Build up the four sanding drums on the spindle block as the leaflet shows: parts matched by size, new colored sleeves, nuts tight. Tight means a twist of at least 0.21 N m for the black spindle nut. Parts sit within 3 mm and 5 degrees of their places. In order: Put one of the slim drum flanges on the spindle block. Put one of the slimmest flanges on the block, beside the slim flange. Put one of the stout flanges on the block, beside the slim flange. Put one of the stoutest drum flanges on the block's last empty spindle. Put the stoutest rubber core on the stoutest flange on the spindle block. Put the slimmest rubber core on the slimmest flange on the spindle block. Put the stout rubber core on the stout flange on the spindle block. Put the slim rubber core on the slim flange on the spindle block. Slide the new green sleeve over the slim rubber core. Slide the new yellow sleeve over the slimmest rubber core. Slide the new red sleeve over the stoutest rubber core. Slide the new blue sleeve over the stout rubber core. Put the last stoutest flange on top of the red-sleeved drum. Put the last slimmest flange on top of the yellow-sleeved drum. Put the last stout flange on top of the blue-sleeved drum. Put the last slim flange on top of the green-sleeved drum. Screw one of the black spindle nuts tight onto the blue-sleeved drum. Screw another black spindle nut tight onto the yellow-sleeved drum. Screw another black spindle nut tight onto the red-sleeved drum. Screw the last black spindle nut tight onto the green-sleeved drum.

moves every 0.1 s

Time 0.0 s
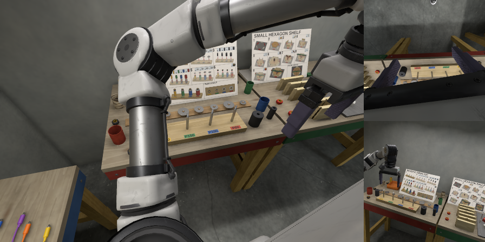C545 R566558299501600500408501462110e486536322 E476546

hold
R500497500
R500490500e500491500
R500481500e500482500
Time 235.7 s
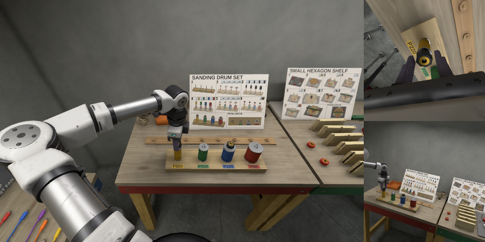C541 R500631356500600500520500598042e431562297 E500541

R500500500500465501500
hold
R500500500500498500500
hold
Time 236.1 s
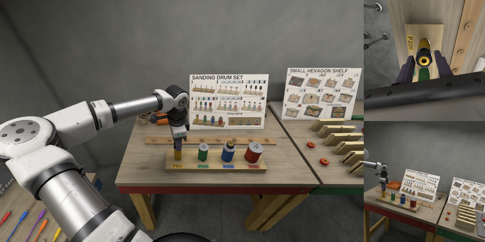C541 R500631356500600500479500598042e432560297 E500541

hold
R500500500500500500460
R500500500500500500460
R500500500500500500460
R500500500500500500464
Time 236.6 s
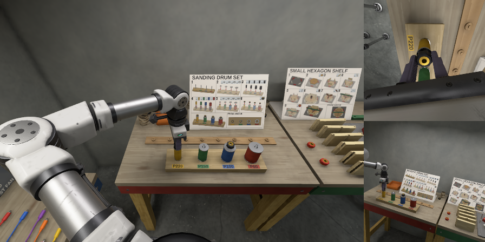C541 R500631356500600500479500598029e432560297 E500541

hold
hold
R500500501500512500500
R500500501500532500500
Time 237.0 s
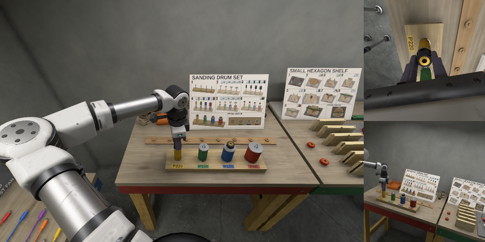C541 R500631356500600500484500599029e432561297 E500541

R500500501500549500500
R500500500500556499500
R500500500500558499500
R500500500500557499500
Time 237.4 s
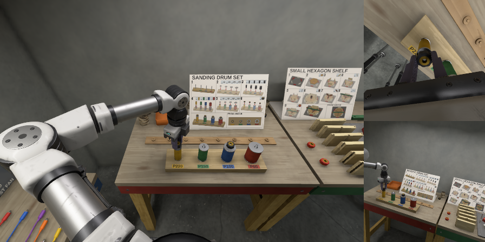C541 R500631356500600500553500585029e431564297 E500541

R500499500500557499500e497513500
R500499500500557499500
R500499500500557499500
R500499500499557499500
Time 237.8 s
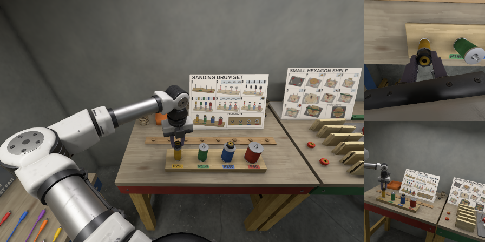C541 R500631356499600501599500513029e431568297 E500541

R499499499499557499500
R499499499499557499500
R499499499499557499500
R499499499499556499500
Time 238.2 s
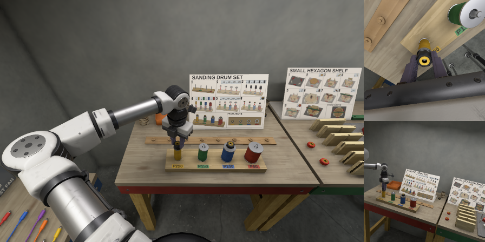C541 R500631356500600500579500439029e430571298 E500541

R499499500499556499500
R498499500499557500500
R498499500499557500500
R498499500499557500500
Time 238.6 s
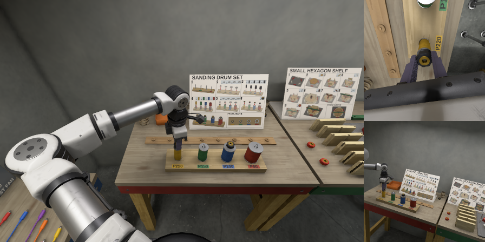C541 R500631356500600501522501403029e430573298 E500541

R498499500499557500500
R498499500499557500500
R498499501499556500500
R498499501499556500500
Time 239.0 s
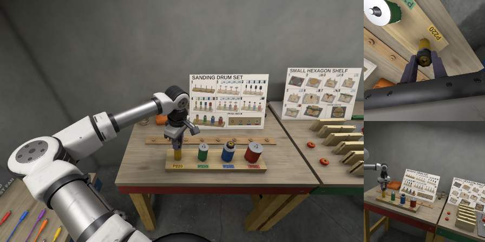C541 R501631356500600501447501415029e430575298 E500541

R498499501499557500500
R498499501499557500500
R498499501500557500500
R498499501500556500500
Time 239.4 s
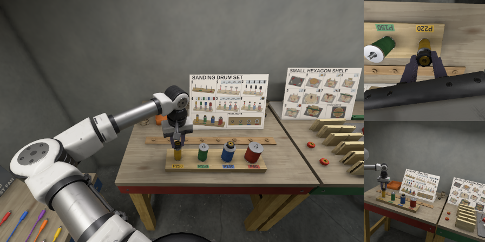C541 R500631356500600500401500487029e430577298 E500541

R499499502500556500500
R499499502500557500500
R499498502500545500500
R499498502500524500500
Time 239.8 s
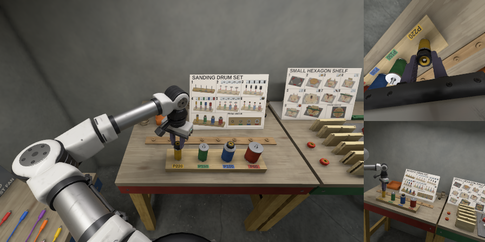C541 R500631356500600500415500553029e430578298 E500541

hold
R499498501500501500500
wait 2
R499498501500499500513
hold
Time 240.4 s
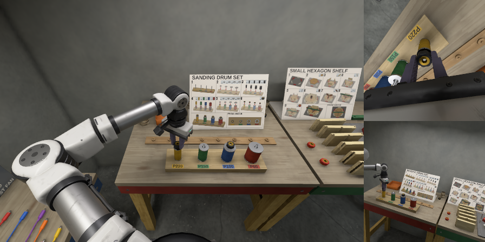C541 R500632356500600500417500555029e430578298 E500541

hold
hold
hold
hold
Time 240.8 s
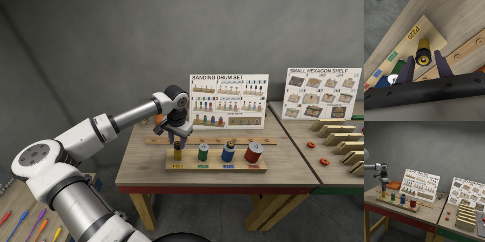C541 R500631356500600500416500555042e430578298 E500541

R501501500500496500500e501503501
R501501500500478500500e501502501
R500500500500458500500
R500499501500446500500
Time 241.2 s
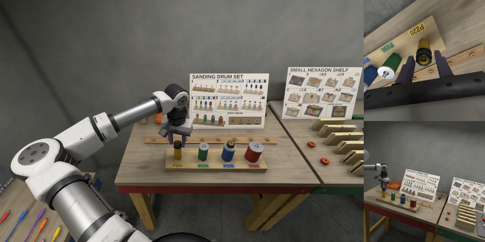C541 R500630356500600500402500520042e430577298 E500541

R500500500500444500500e500497500
R500500500500443500500
R500500500500443500500
R500501500500443500500
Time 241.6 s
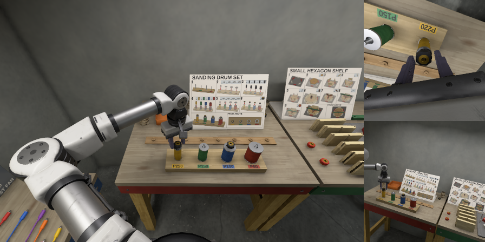C541 R500631356500600500417500445042e430576298 E500541

R500500500500443500500e500499500
R500500500500443500500
R500500500500443500500
R500500500500444500500
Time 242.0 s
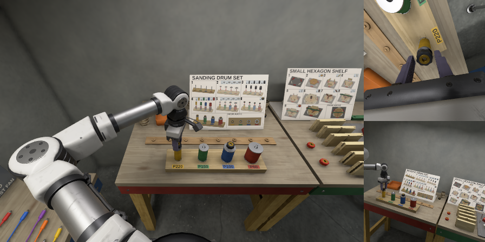C541 R500632356500600500480500402042e430575298 E500541

R500500500500444500500
R500500500500443501500
R500500500500443501500
R500499500500443500500e500496499
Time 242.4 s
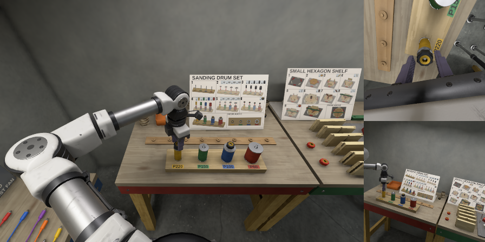C541 R500632356500600500555500417042e430572298 E500541

R500500500500443500500
R500500500500443500500
R500500500500443501500
R500500499500443500500e500496499
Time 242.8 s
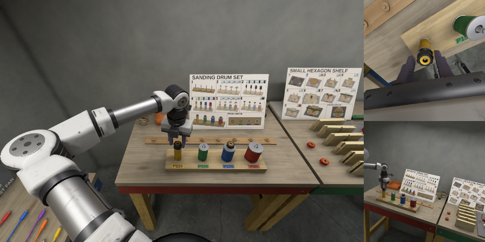C541 R500631356500600500596500471042e431570298 E500541

R500500500500444500500
R500500500500444500500
R500500500500443501500
R501500500500443501500
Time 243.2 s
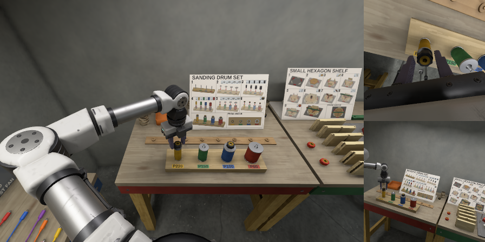C541 R500631356500600500583500555042e431567297 E500541

R500500500500443501500e501492499
R500500500500443500500
R500500500500443500500
R500499500500443501500
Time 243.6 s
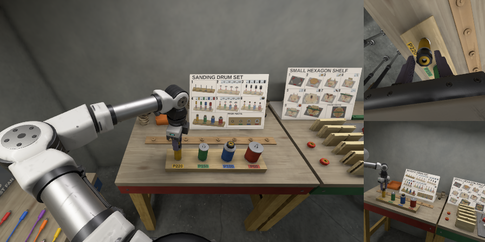C541 R500631356500600500520500598042e431563297 E500541

R500499500500447501500e502492500
R500500500500465500500
hold
hold
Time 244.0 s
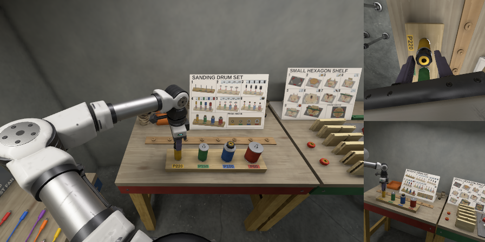C541 R500631356500600500479500598042e432561297 E500541

hold
R500500500500500500460
R500500500500500500460
R500500500500500500460
R500500500500500500462
hold
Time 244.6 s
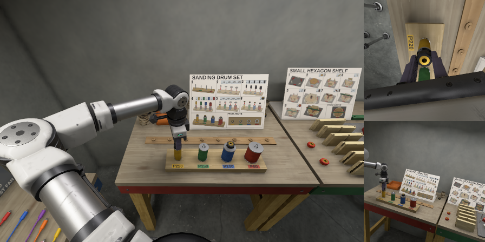C541 R500631356500600500479500598029e432561297 E500541

hold
R500500501500504500500
R500500501501522500500
R500500501501541500500
R500500500500553500500
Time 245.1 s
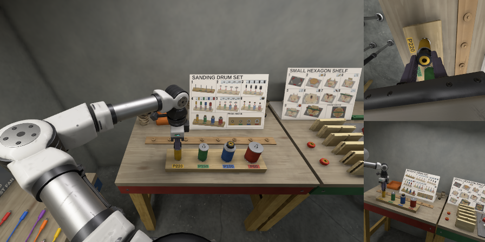C541 R500631356500600500506500600029e432562297 E500541

R500500500500555500500
R500500500500556499500
R500500500500556499500
R500500500500556499500
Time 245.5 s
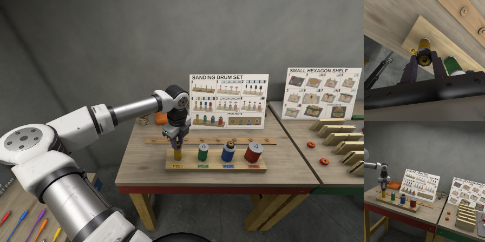C541 R500631356500600500574500567029e431566297 E500541

R500500500500556499500
R500500500500556499500
R499500500500556499500
R499500500499555499500
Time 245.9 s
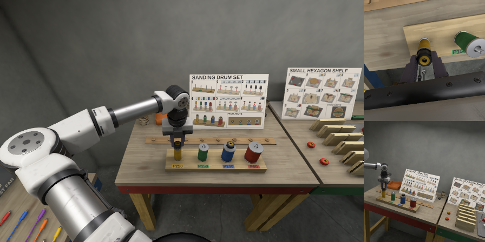C541 R500631356499600500600501496029e431568297 E500541

R499500500499555499500
R499499500499556499500
R499499500500556499500
R499499500500556499500
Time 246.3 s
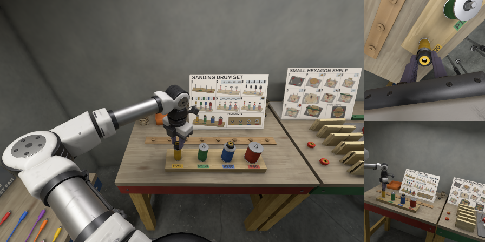C541 R500631356500600500569501428029e430571298 E500541

R499499500499556499500
R498499500499556500500
R498499500499555500500
R498499500499555500500
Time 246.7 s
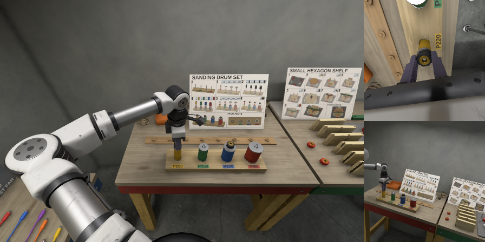C541 R500631356500600501499501400029e430573298 E500541

R498499500499555500500
R498499501499556500500e500507501
R498499501499556500500
R498499501499556500500
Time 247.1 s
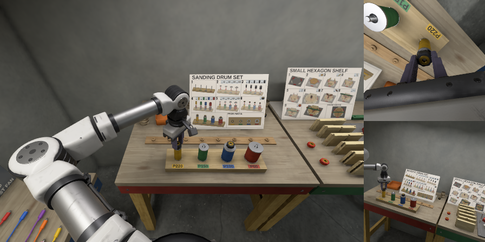C541 R500631356500600500430500429029e430576298 E500541

R498499501499555500500
R498499501500555500500
R499499501500552500500
R499499501500535500500
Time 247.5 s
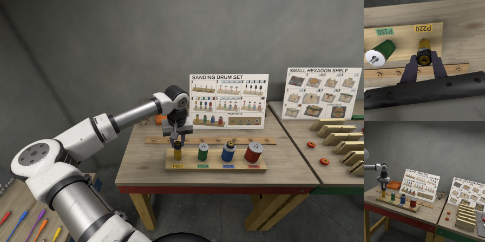C541 R500631356500600500400500495029e430577298 E500541

hold
R499499501
hold
hold
R499499501500502500518
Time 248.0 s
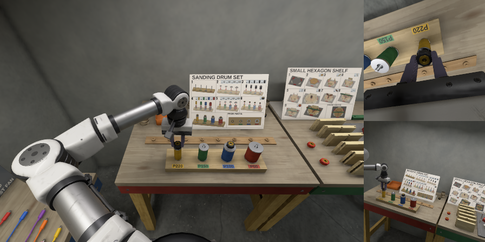C541 R500631356500600500400500507029e430577298 E500541

hold
hold
hold
hold
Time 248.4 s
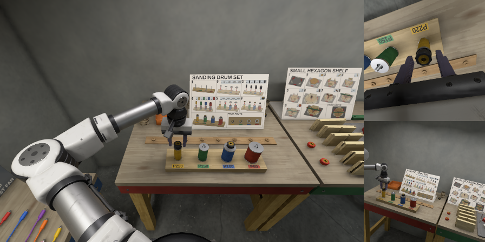C541 R500631356500600500400500509047e430577298 E500541

hold
R500496500
R500488500
R500475500
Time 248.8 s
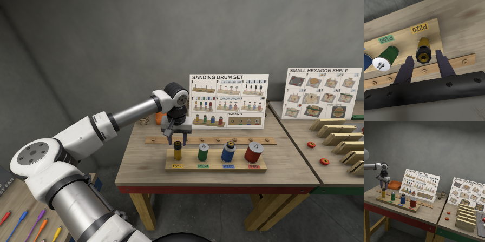C541 R500629356500600500400500509047e430576298 E500541

R502461500
R508452501500498501500
R518450503501495501500
R531459505502492501500e522460515
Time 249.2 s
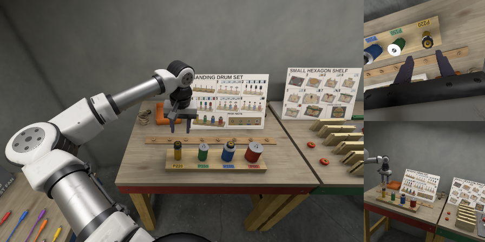C541 R505609357500600501400500505047e433567300 E500541

R544473507503489501500e529461520
R552485509504486502500
R556495509504485502500
R556499510504485502500e542494533
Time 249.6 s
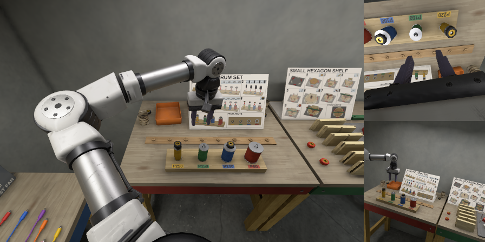C541 R523604359497600505401497488047e447554310 E500541

R556500510504485501500e545498532
R556500510504485501500
R556499510504485502500
R556499510504486502500
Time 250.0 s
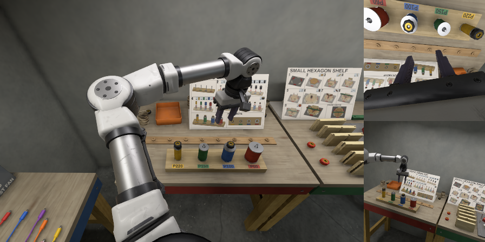C541 R548604363492599509406496465047e466552321 E500541

R557500510505486502500
R556500510505486501500
R556500510504485501500
R556499510504485501500
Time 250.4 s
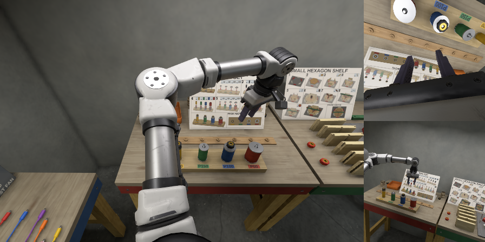C541 R571604367487598513416496447047e489550328 E500541

R557499509505485502500
R556499509505486502500
R556500510504486501500
R555500510504486501500
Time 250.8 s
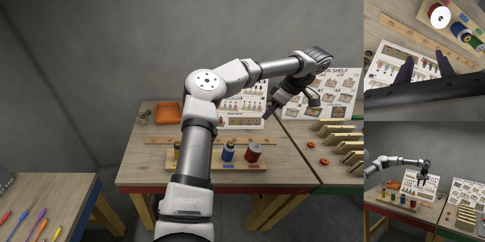C541 R593604370482597515428497430047e516552328 E500541

R553500509504486501500
R545500507504488501500
R533501506503492501500
R519501505502495501500
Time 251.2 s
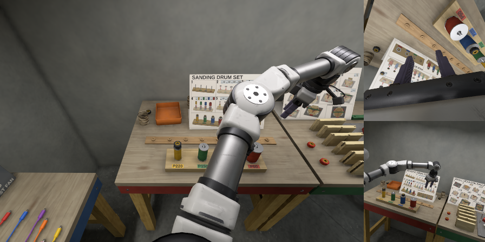C541 R610604372478596516439499420047e541556321 E500541

R507501503
hold
hold
hold
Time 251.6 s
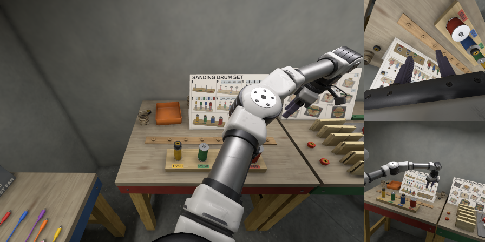C541 R611604372477596516440500420047e545557320 E500541

B501500500
B507498500
B517495500
B531491500
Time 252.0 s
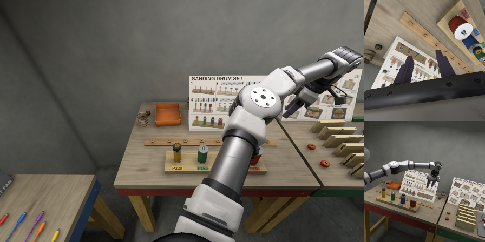C541 R611603373478596517440500420047e544557319 E500541

B543488500
B553485499
B560482499
B565481499
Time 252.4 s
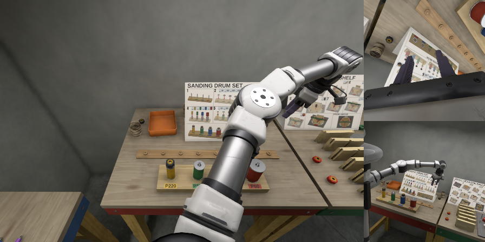C541 R611603372478596517440500420047e543557317 E500541

B567480500
B565481499
B561482499
B555484499
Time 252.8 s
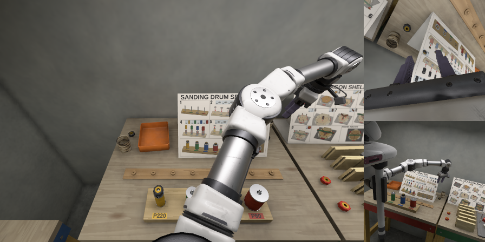C541 R610604372477596516440500420047e543557317 E500541

B546487500
B535490500
B523493500
hold
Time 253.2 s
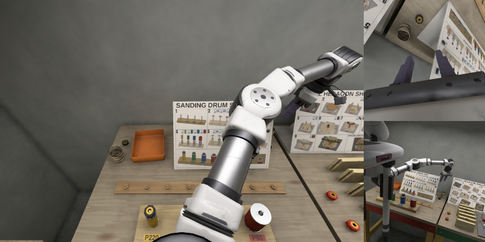C541 R611604372477596516440499420047e544557319 E500541

hold
hold
hold
hold
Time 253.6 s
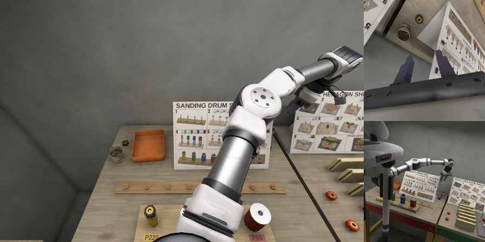C541 R611604372478596516440500420047e544557320 E500541

hold
hold
hold
R500509500
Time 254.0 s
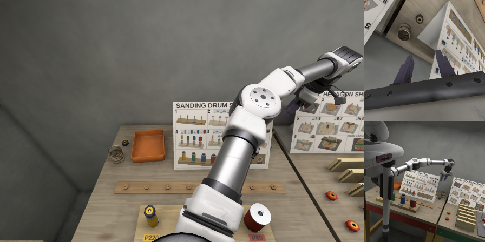C541 R611604372477596516440500420047e544557320 E500541

R500520501
R500535501
R501547502
R501556501
